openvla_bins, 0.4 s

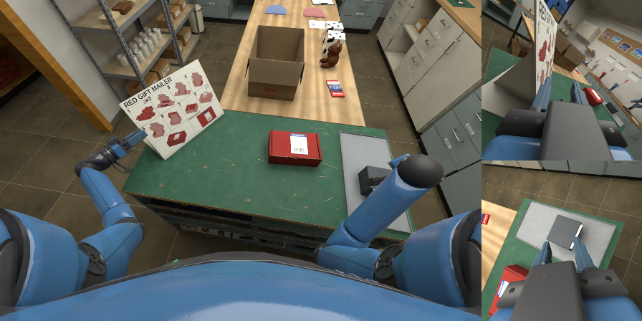R 522 42 598, 56 8 83, 37 86 -34, 45. L -409 -111 764, 65 -64 40, 66 23 -71, 39. Base. Head 0 58. Camera 770, 0 -53 -85

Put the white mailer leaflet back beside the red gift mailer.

128 128 128 128 128 128 121 111 123 161 128 128 128 99 128 128 128 128 128
